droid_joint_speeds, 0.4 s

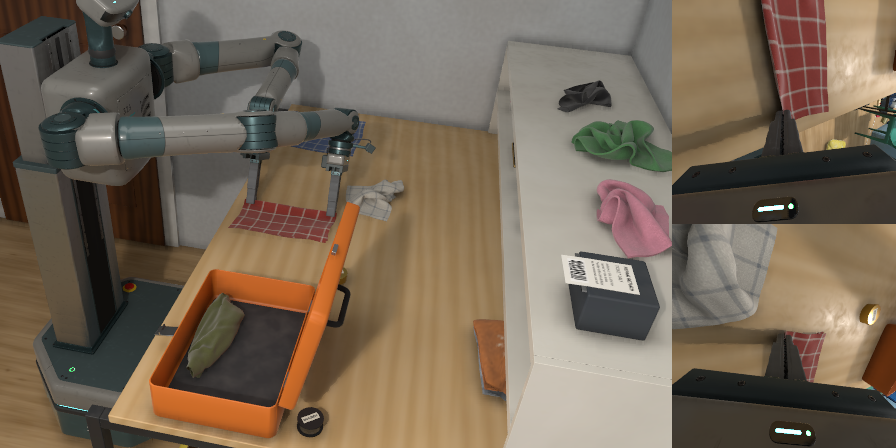R joints 93 -18 -112 49 -84 99 -115, 645 86 21, 0 -46 -89, 0 -89 46, 2. L joints 89 47 -103 138 78 -54 92, 410 85 21, 0 -46 -89, 0 -89 46, 2. Torso joints 586. Base. Camera 884 -1458 1068, -12 81 -57, 98 19 6

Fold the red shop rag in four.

[0.00, 0.00, 0.00, -0.01, 0.00, 0.00, -0.01, 0.87, 0.00, 0.01, 0.00, 0.02, -0.03, 0.00, 0.01, 0.87, 0.000, 0.000, 0.000, 0.000]
